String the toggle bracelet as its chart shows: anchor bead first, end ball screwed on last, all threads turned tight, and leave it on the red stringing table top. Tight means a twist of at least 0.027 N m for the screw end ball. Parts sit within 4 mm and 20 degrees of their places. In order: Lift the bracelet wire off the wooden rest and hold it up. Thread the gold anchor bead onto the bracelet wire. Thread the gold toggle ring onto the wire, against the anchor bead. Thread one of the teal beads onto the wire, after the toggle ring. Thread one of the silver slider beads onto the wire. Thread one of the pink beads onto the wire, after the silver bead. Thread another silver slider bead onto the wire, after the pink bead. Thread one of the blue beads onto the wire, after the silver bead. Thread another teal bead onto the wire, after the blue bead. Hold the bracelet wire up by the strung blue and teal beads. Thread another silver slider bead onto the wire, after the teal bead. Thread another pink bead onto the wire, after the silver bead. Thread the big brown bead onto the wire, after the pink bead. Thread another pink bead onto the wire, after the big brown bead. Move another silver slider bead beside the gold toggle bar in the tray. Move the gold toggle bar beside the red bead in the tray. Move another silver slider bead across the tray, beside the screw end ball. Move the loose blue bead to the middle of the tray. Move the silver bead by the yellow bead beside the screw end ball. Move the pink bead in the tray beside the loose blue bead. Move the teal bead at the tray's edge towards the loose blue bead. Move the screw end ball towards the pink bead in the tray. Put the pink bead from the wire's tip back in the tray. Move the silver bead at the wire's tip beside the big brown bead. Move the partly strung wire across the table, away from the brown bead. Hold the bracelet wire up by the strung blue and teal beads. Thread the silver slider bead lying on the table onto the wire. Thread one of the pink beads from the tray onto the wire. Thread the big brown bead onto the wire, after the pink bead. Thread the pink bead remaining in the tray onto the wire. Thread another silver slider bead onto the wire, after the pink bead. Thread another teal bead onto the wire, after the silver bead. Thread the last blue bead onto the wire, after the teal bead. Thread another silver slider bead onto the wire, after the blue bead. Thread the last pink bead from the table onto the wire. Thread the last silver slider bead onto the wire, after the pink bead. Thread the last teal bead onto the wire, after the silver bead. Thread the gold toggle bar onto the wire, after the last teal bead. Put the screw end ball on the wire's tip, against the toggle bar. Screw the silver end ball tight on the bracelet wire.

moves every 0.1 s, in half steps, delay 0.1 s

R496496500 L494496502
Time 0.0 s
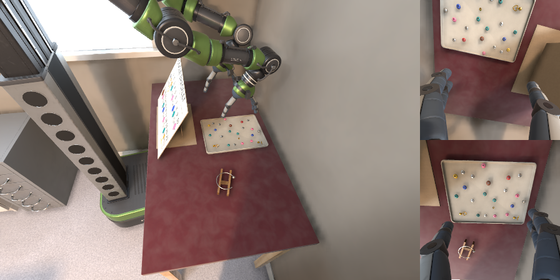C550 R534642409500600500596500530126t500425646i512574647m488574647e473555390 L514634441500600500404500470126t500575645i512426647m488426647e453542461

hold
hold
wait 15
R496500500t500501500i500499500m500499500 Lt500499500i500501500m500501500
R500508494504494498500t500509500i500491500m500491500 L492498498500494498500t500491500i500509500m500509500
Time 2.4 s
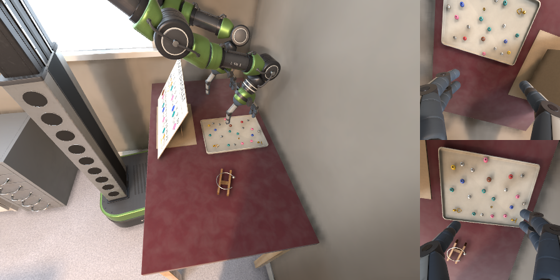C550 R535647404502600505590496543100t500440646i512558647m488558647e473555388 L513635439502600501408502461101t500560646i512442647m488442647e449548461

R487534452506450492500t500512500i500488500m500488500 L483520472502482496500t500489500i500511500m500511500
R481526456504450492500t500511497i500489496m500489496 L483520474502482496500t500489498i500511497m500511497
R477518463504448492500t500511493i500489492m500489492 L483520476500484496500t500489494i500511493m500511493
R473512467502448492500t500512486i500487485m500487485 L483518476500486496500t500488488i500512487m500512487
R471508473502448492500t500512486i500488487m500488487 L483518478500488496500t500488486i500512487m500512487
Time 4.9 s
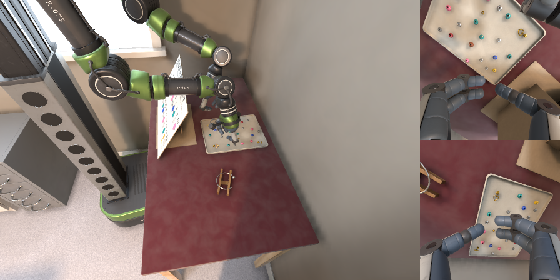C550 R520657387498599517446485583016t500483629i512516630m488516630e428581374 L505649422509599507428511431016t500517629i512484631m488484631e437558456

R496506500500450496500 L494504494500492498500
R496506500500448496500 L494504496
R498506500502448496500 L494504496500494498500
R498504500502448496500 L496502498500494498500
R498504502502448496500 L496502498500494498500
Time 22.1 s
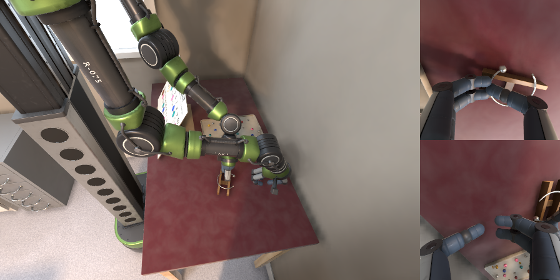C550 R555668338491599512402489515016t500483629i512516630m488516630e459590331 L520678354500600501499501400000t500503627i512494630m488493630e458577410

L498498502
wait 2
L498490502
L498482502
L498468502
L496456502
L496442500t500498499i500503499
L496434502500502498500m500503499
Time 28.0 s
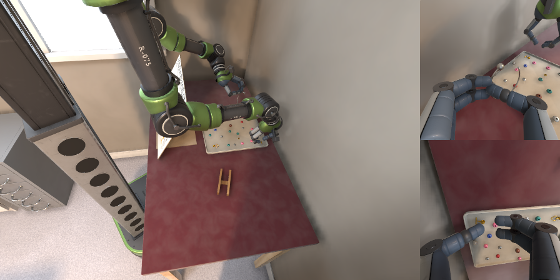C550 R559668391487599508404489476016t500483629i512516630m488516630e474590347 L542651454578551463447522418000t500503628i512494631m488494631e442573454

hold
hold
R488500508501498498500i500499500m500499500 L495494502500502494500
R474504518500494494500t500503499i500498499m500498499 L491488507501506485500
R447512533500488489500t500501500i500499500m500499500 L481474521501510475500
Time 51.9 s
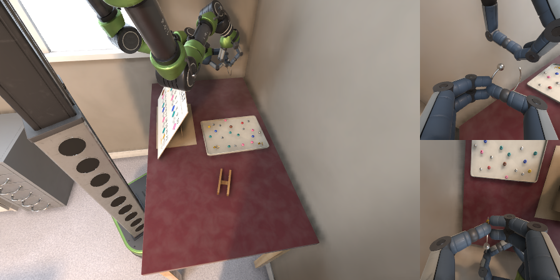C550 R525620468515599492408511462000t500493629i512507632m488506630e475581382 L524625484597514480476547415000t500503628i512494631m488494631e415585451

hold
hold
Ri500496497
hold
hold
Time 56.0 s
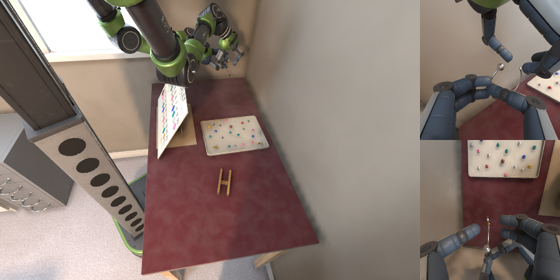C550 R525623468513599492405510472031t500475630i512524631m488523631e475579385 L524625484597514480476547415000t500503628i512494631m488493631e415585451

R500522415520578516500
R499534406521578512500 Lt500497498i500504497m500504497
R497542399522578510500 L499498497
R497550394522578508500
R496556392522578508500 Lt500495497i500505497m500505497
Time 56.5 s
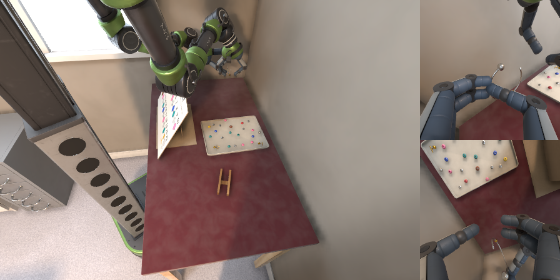C550 R525628453501600502403501522032t500475630i512525631m488524631e476583376 L524625484597514480476547415000t500503628i512494631m488493631e415585451

R495560393521578508500
R493562393521580506500
R490564396521580506500 Lt500494496i500506496m500506496
R487566397520580503500
R488566401520580503500
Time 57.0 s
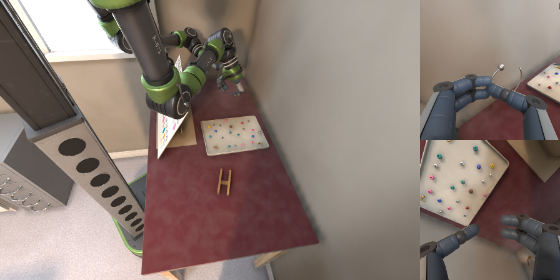C550 R524639434501599517427489567032t500475630i512525631m488524631e471589359 L524625484597514480476547415000t500503628i512494631m488494631e415585451

R485566404518580503500 Lt500492495i500508495m500508495
R483564408518580504500
R482562412515580506500
R482558418515580506500 Lt500493496i500507496m500507496
R480556422512580507500 Lt500496498i500505497m500505497
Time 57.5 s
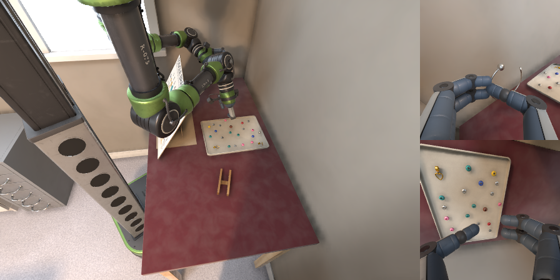C550 R522651418509596526465479591032t500475630i512525631m488524631e464591345 L524625484597514480476547415000t500503628i512494631m488494631e415585451

R478552428512580507500 Lt500498499i500503498m500503498
R477550431510582508500
R476546438507582509500
R476542444506582513500 Lt500496498i500504497m500504497
R477538449503580514500
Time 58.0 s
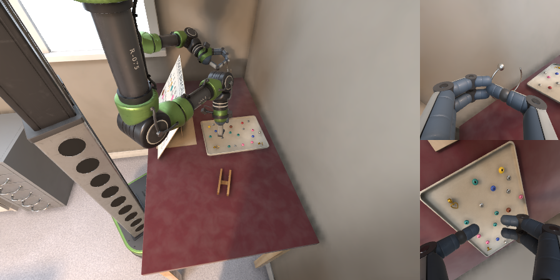C550 R518662403520595526522470593032t500475630i512525631m488524631e458590337 L524625484597514480476547415000t500503628i512494631m488493631e415585451

R476534455503580516500
R477532459499580519500
R479528464499580521500 Lt500495497i500506497m500506497
R481526471495578524500
R483524477494576528500
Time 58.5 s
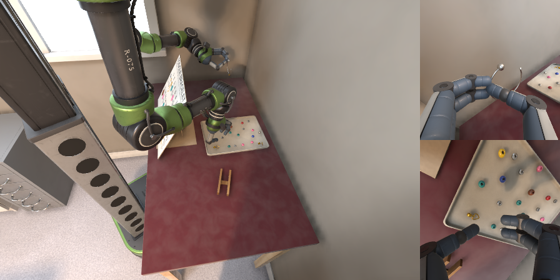C550 R514669394521596516569474567032t500475630i512525631m488524631e456590336 L524625484597514480476547415000t500503628i512494631m488493631e415585451

R487522482491576531500 Lt500494496i500507496m500507496
R490522486490572533500
R495518492491562531500 Lt500492495i500508495m500508495
R498514495493546525500
R499508497494530517500
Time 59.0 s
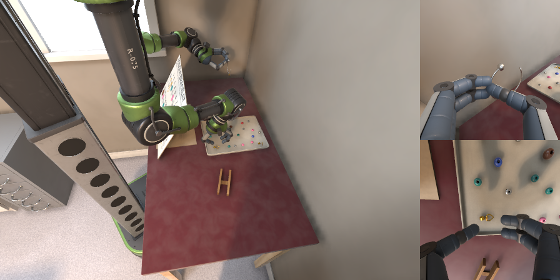C550 R511674390507600503596492527032t500475630i512525631m488524631e461591341 L524625484597514480476547415000t500503629i512494631m488494631e415585451

Lt500495496i500506496m500506496
Lt500497499i500504498m500504498
hold
hold
hold
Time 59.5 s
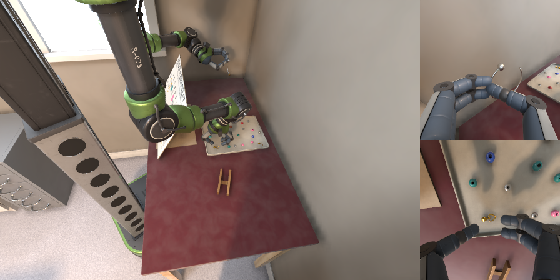C550 R511675390500600500599500514032t500475630i512525631m488524631e464591343 L524625484597514480476547415000t500503629i512494632m488494632e415585451

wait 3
R498500499
hold
hold
R496512499501494503500
R495524496500488504500
R495532496500488504500
R497534497
R496530499
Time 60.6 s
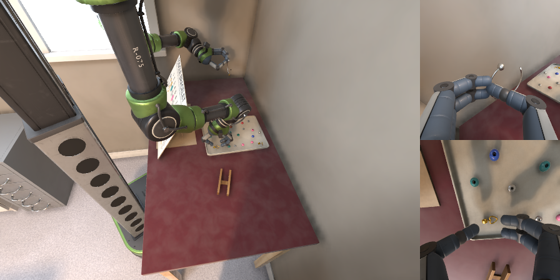C550 R511678390498600500598502518032t500475630i512525631m488524631e465591344 L524625484597514480476547415000t500503629i512494632m488493632e415585451

R496524499
R498516499
hold
hold
hold
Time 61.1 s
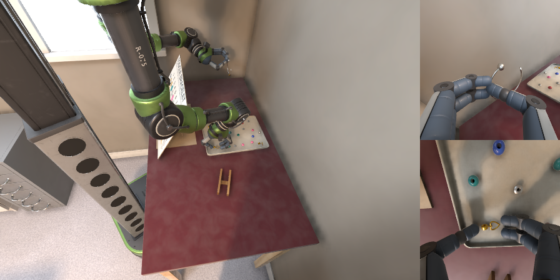C550 R510682390497600500598503520032t500475629i512524631m488524631e467590346 L524625484597514480476547415000t500503629i512494632m488493632e415585451

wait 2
R499500497
Rt500504500i500496500m500496500
Rt500505500i500495500m500495500
Ri500495500
Rt500505500i500495500m500495500
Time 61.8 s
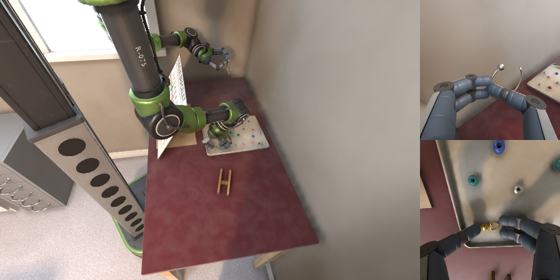C550 R510682390497600500598503520026t500478629i512521631m488521631e467590346 L524625484597514480476547415000t500503629i512494632m488494632e415585451

Rt500504500i500495500m500495500
Rt500504500i500495500m500495500
Rt500504501i500495500m500495500
Rt500499501i500495500m500495500
Ri500494500m500495500
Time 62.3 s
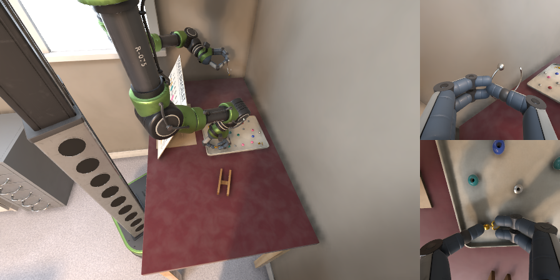C550 R510682389498600500598503520015t500483630i512516631m488514631e467590345 L524625484597514480476547415000t500503629i512494632m488493632e415585451

Ri500494499m500495500
Ri500494499m500495500
Ri500493499m500494500
hold
Ri500493498m500494499
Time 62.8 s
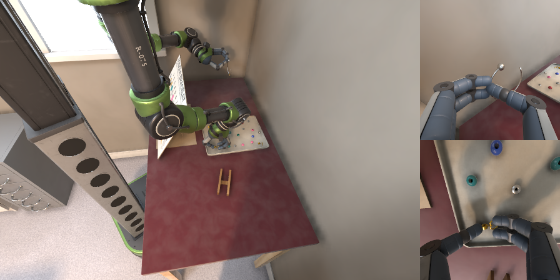C550 R511682390498600500598502520014t500480630i512512632m488511632e467590345 L524625484597514480476547415000t500503629i512494632m488494632e415585451

R495500496i500493498m500494499
Rt500503498i500497498m500497498
Rt500505497i500496497m500497497
R496502499m500497497
hold
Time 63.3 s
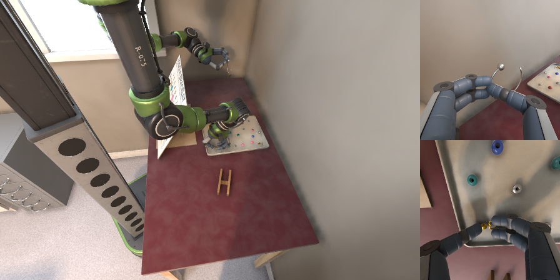C550 R511682389498600500598502520013t500479630i512511632m488509632e466590345 L524625484597514480476547415000t500503629i512494632m488493632e415585451

hold
hold
hold
hold
R498496499
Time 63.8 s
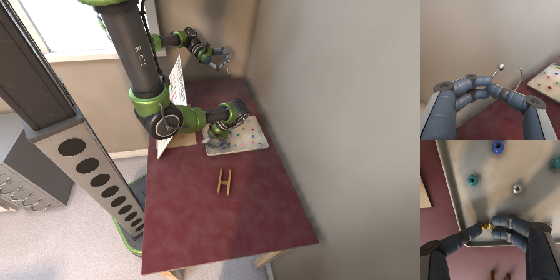C550 R510682389498600500598502520013t500480629i512511632m488509631e467590345 L524625484597514480476547415000t500503629i512494632m488494632e415585451

R498490499
R499482497
R499474497
R501466498
R498462499
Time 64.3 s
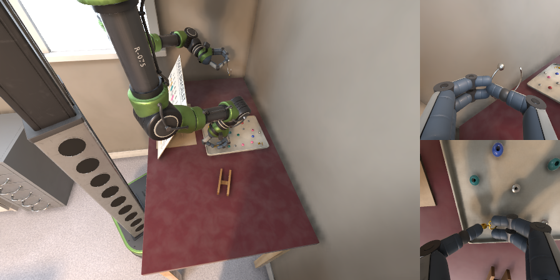C550 R510679389498600500598502520012t500481629i512511632m488509631e466591345 L524625484597514480476547415000t500503629i512494632m488494632e415585451

R498470499
hold
hold
hold
hold
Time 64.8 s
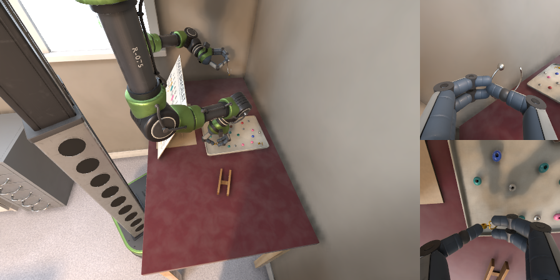C550 R510675389498600500598502520012t500481629i512511632m488509631e464591344 L524625484597514480476547415000t500503629i512494632m488494632e415585451

R499490502508500501500
R501480509517502500500
R502468524530504499500
R503458544539506498500
R504452568546506496500
R507448588548506497500
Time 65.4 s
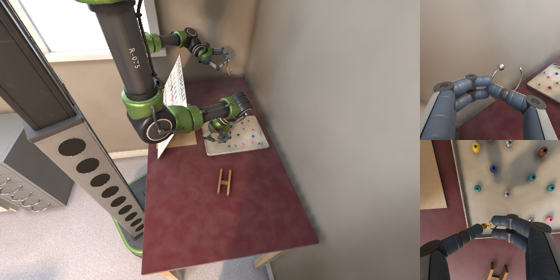C550 R511671393498599512598500518012t500481629i512511632m488509631e462591342 L524625484597514480476547415000t500503629i512494632m488494632e415585451

R511446602549506495500
R514442610549506495500
R515438613551506496500
R517432613551506496500
R519426610551506496500
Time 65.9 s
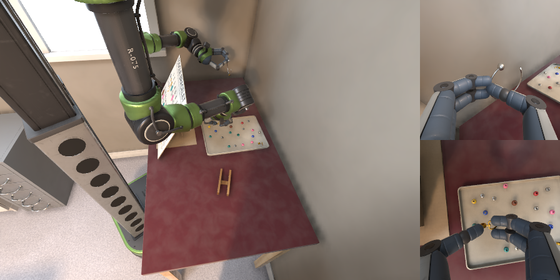C550 R513661412502591542599492513010t500482628i512510631m488508631e461591341 L524625484597514480476547415000t500503629i512494632m488494632e415585451

R521422608551504496500
R523416603551504496500
R525412599551504496500
R528408596551504496500
R529406594551504496500
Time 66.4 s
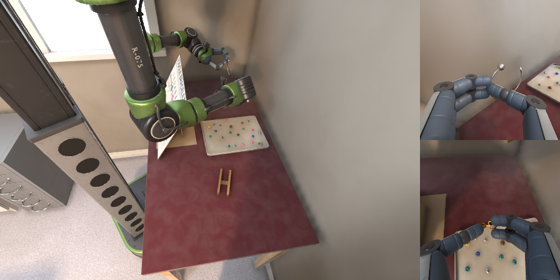C550 R517646434506573568599486506010t500482628i512510631m488508631e464591344 L524625484597514480476547415000t500503629i512494632m488494632e415585451

R531408595549504495500
R531408595549504495500
R532414597549502495500
R532420597549502495500
R531434595551502496500
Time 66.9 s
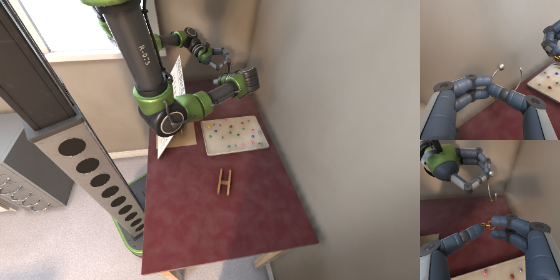C550 R523628453510547588598482499010t500482628i512510631m488508631e469590348 L524625484597514480476547415000t500503629i512494632m488494632e415585451

R528448585549502495500
R519468563543502495500
R511484538534502496500
R506494517522500498500
hold
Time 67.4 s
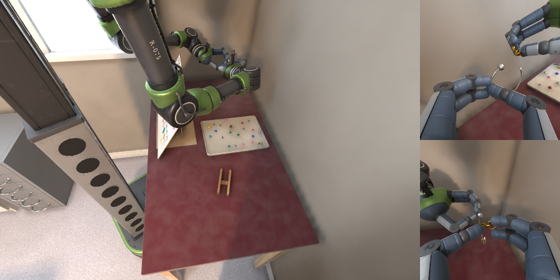C550 R529618468511519597598481492010t500482628i512510631m488508631e476589355 L524625484597514480476547415000t500503629i512494632m488494632e415585451

R500498500
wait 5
R497498497
hold
hold
hold
